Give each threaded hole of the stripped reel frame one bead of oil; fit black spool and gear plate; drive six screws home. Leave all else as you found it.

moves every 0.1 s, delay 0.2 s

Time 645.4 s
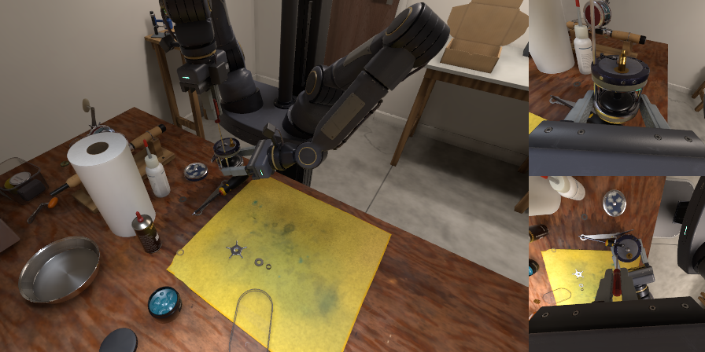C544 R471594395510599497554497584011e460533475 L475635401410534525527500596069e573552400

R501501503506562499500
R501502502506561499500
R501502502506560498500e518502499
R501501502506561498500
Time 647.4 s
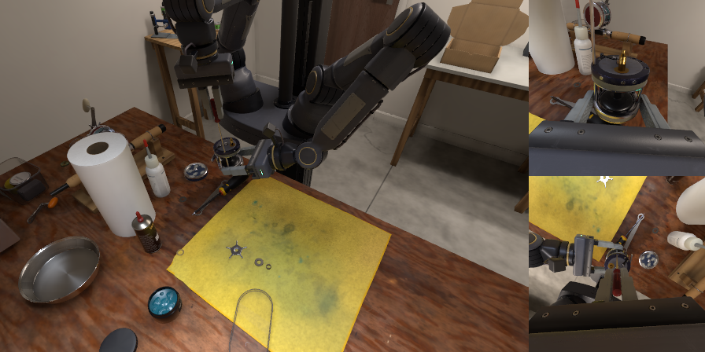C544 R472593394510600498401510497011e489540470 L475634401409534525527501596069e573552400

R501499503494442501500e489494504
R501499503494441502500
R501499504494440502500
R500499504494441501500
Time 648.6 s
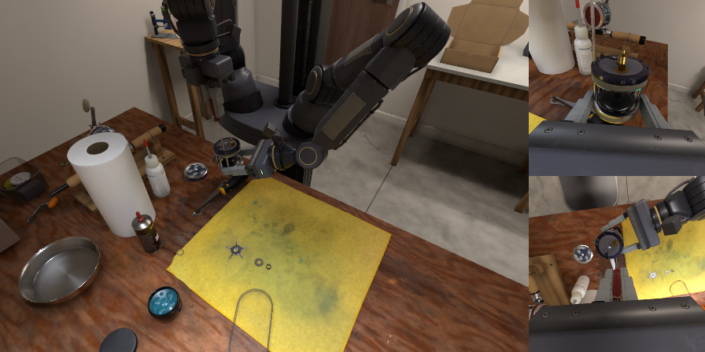C544 R472593395509600497585491449011e471533475 L475635401409534525527501596069e573552400

R498499502494440502500
R499500501494441502500
R498500500494441501500
R498500500494439502500
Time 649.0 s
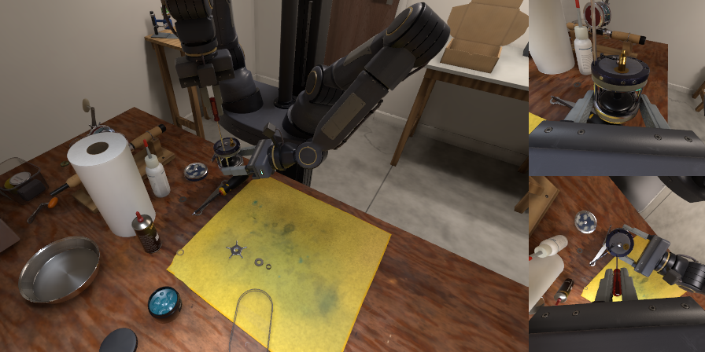C544 R472593395509600497593492536011e465532476 L475635401409534525527501596069e573552400

R499499500494439502500e489503496
R500498500494440502500
R500499500494440502500
R500499500494441501500
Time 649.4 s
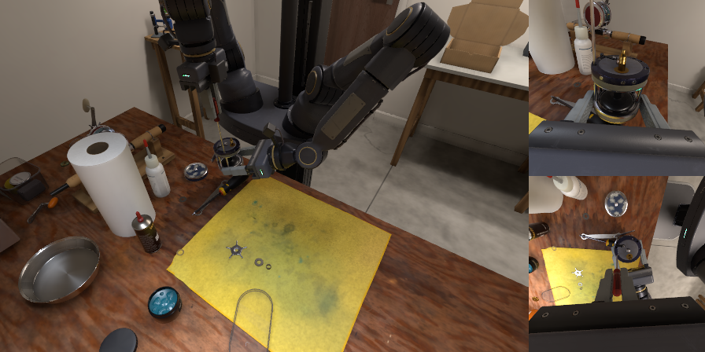C544 R471593395509600497531500595011e459533475 L475635401409534525527501596069e573552400

R500499500494441501500
R501499500494441502500
R502499501494439502500e492504496
R502499501495441502500
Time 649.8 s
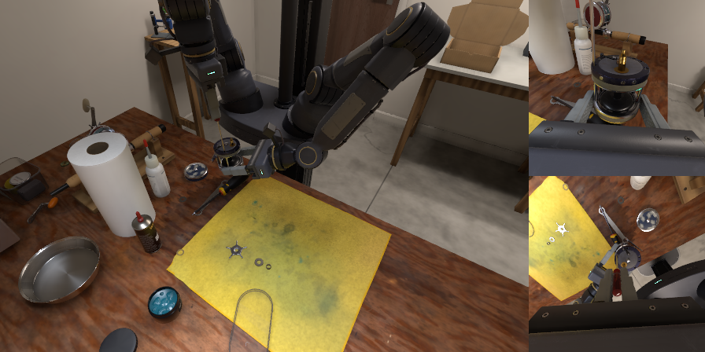C544 R471593394510599497446508584011e453535473 L475635401409534525527501596069e573552400

R501499502495444502500
R500500501496465501500
hold
R500499502
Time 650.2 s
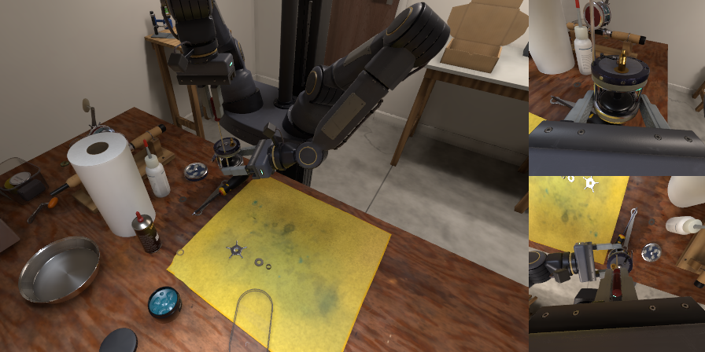C544 R472593394509600497401509510011e449537472 L475635401409534525527501596069e573552400

R500499502500500500500
hold
R500500502
R500503502
R501505502500504500500
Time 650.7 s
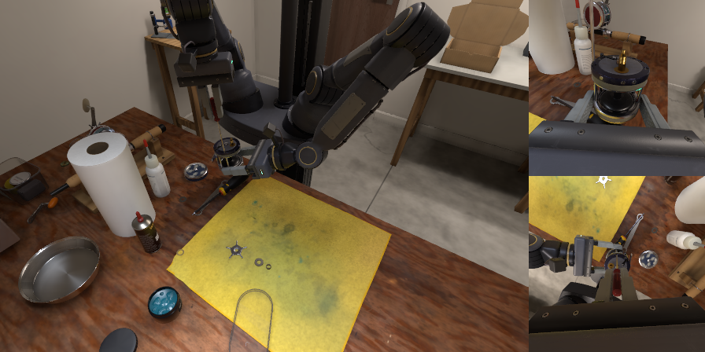C544 R472593394509600497400509499011e448537472 L475635401409534525527501596069e573552400

R500504502502523499500
R499502502505544498500
R499502502506555498500
R499502503505557498500e513495502
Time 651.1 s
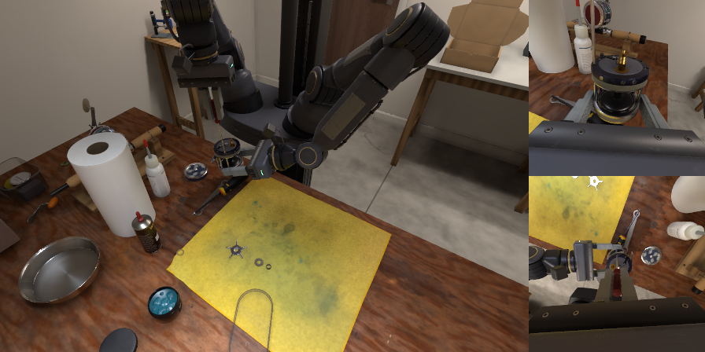C544 R472594394509600497403510523011e449536472 L475635401410534525527500596069e573552400

R499502503505558498500
R499501503506558498500
R500502503506558498500
R500502503505557499500
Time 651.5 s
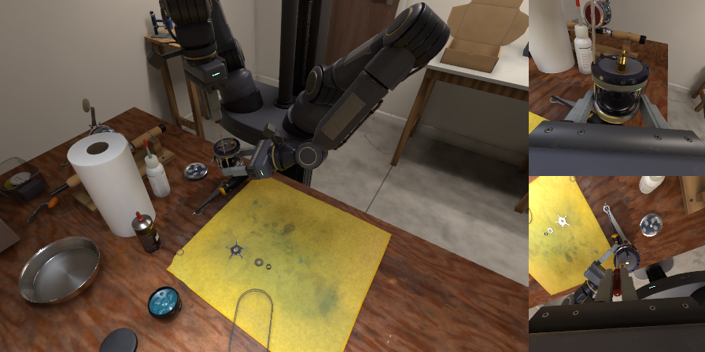C544 R471594394510599497453507588011e453534474 L475635401409534525527500596069e573552400

R501502504505557499500
R500502504506558498500
R500502503506558498500e516498501
R501502503506557499500
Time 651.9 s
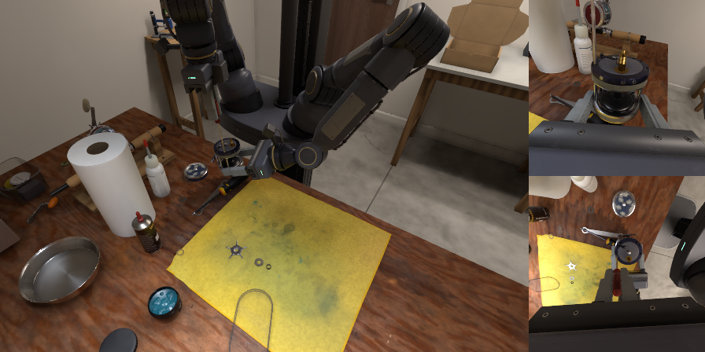C544 R472594395509600497535500594011e458533475 L475635401410534525527500596069e573552400

R502502503506558499500
R502502503506558498500
R501502502505558498500
R501501502505554499500
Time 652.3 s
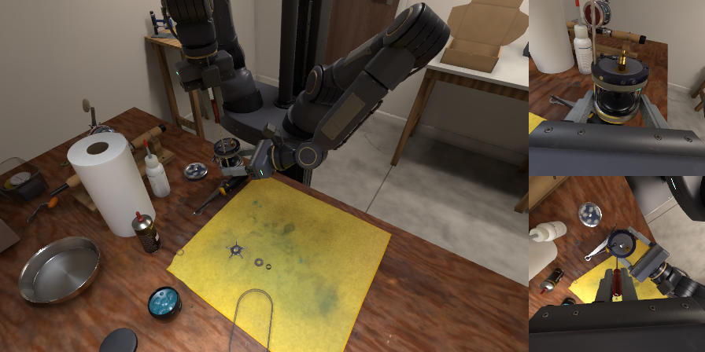C544 R472594395510599497593492535011e464532476 L475635401410534526527500596069e573552399

R501498502504534499500
R500495502
R500496502500502500500
hold
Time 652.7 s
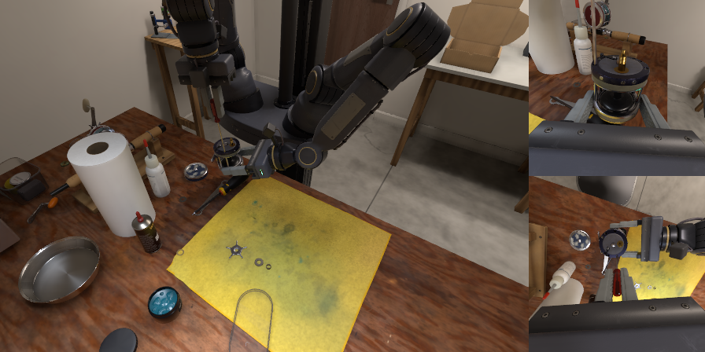C544 R472594395510599497596490474011e469532476 L475634402409534525527501596069e573552400

hold
hold
R499496502498480501500e498501499
R498493502496460501500e493501499
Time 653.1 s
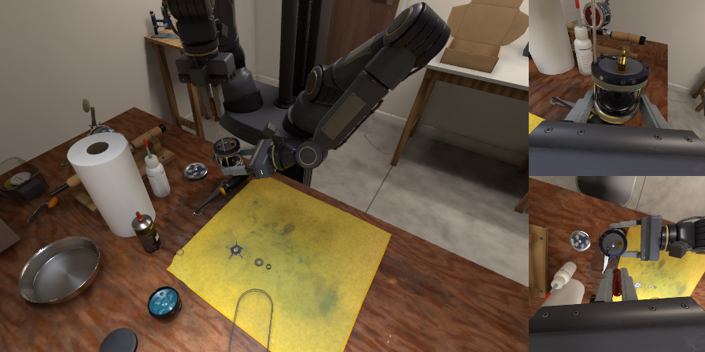C544 R472593396509600497596490474011e469532476 L475634401409534525527501596069e573552400

R497491502495452501500
R496492502495452501500
R493494503496452502500
R489497504496452502500
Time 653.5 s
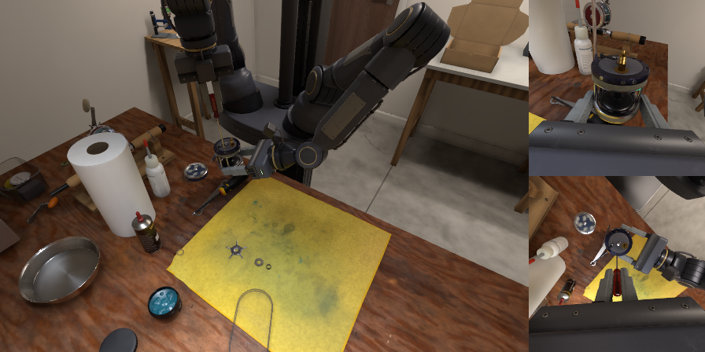C544 R472591396510599497595492530011e466532476 L475635401409534525527501596069e573552400

R487500504495451501500
R488503504495455501500
R494502503497472501500
R498500502
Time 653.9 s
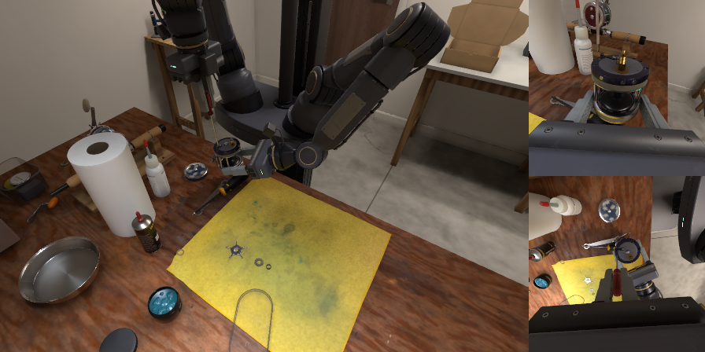C544 R467590397510599497552497585011e459532477 L475635401409534525527501596069e573552400

hold
R500499502500500500500
R500500502
R500502502
R501504502
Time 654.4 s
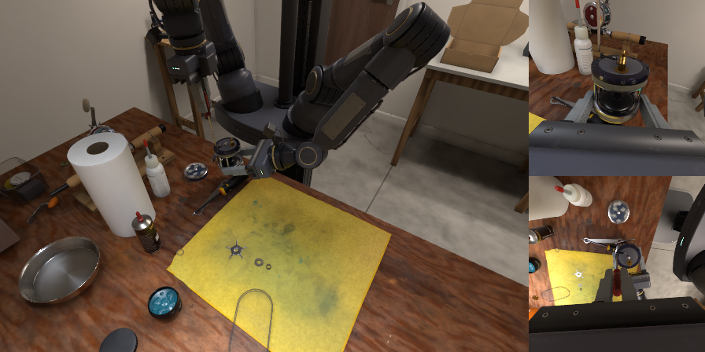C544 R466591397509600497537499593011e457532477 L475635401409534525527501596069e573552400

R501505502
R501505502
R500502501
hold
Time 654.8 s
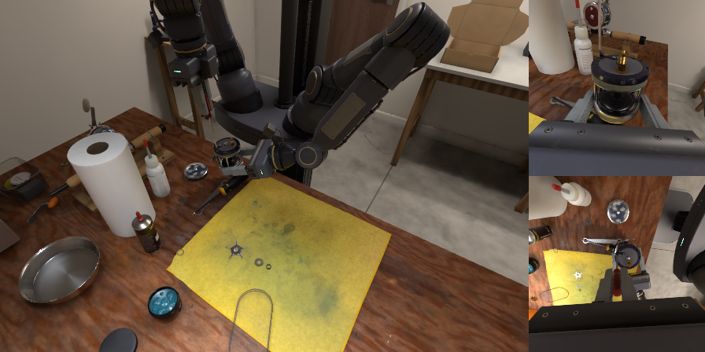C544 R466593397509600498537499593011e457532477 L475635401409534525527501596069e573552400

hold
hold
R500501502
R500503502
R500505502
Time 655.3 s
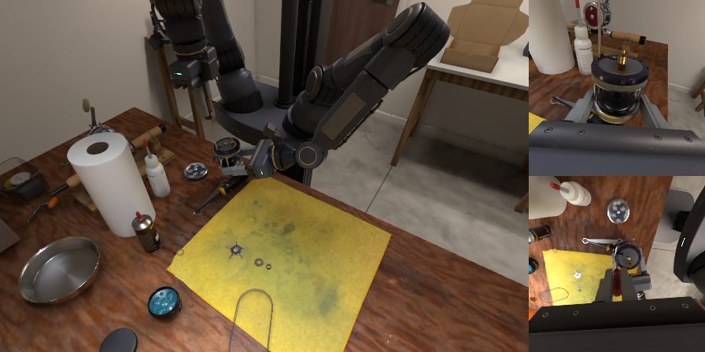C544 R467593397509600497537499593011e457532477 L475635401409534525527501596069e573552400

R500505501500502500500
R500503501501512500500e506499499
R500502502502523499500
R501501502502528499500
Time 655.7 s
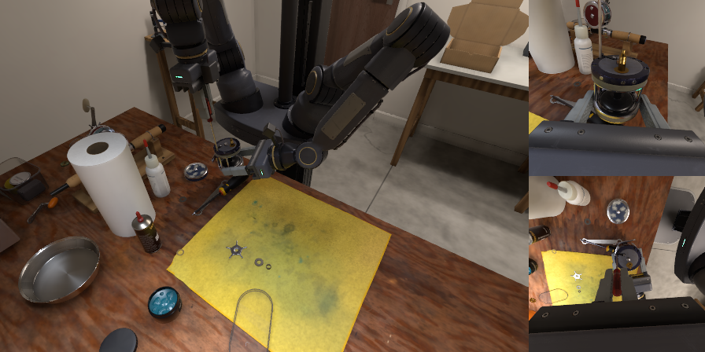C544 R467595397509600497538499592011e457532477 L475635401410534525527500596069e573552400

R501501503503529499500
R501501503503530499500
R501502502503530499500
R501502502503529499500
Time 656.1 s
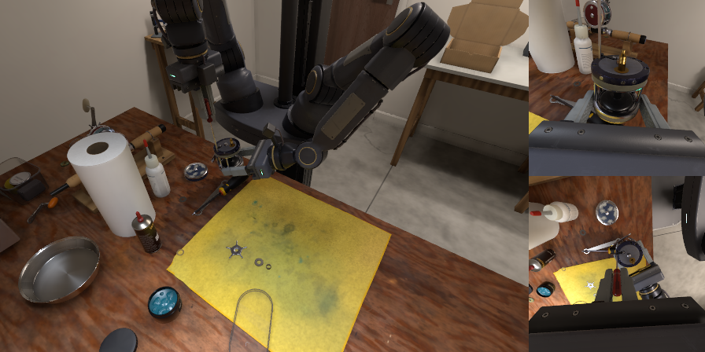C544 R467595397510600497569495572011e459532477 L475635401410534525527500596069e573552400

R501501502503527499500
R500498502502518500500
R500495502
hold
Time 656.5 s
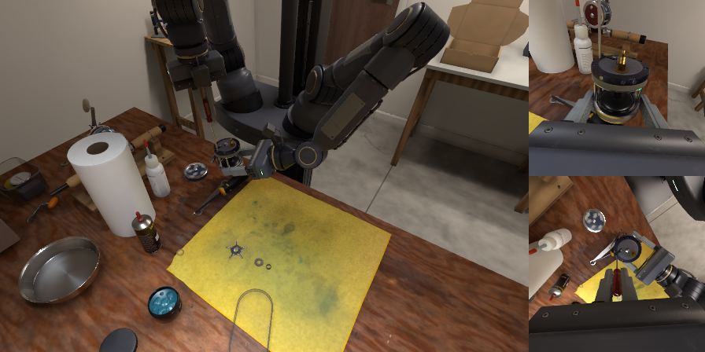C544 R467595397510599497593492537011e462531477 L475635401410534525527500596069e573552400

R499497502
hold
hold
R499496501499494500500
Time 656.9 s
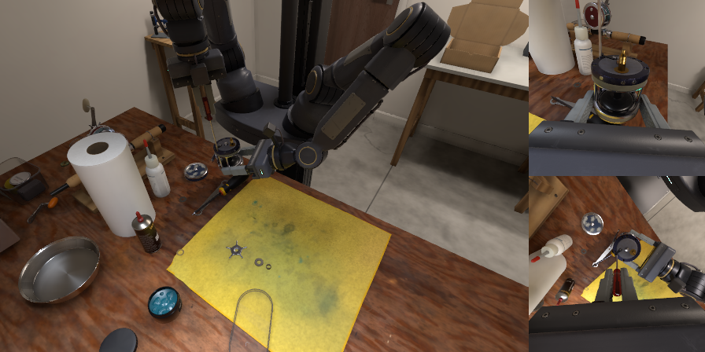C544 R467594397509600498595492532011e463531477 L475634401409534525527501596069e573552400

R498492501499487500500
R498491502499484500500e499501499
R498492503498485500500
R497496506498485500500
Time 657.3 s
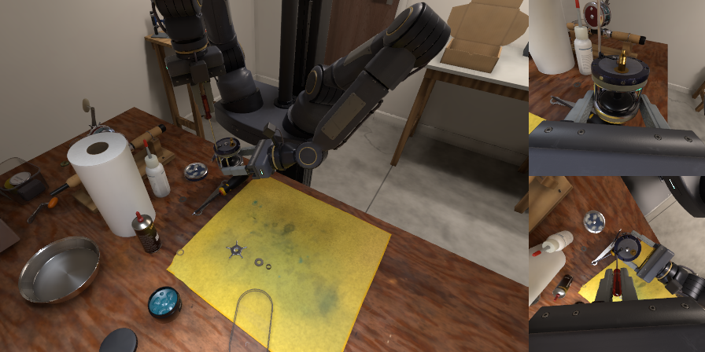C544 R467592397509600498591492540011e462531477 L475635401409534525527501596069e573552400

R495501508498486501500
R496502507499491501500
R498500504
hold
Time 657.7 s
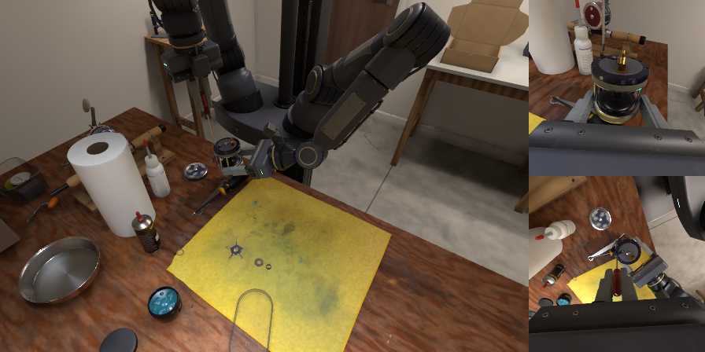C544 R465591399510600497580494560011e460531479 L475635401409534525527501596069e573552400

hold
R500502501
R500504501
R501505502
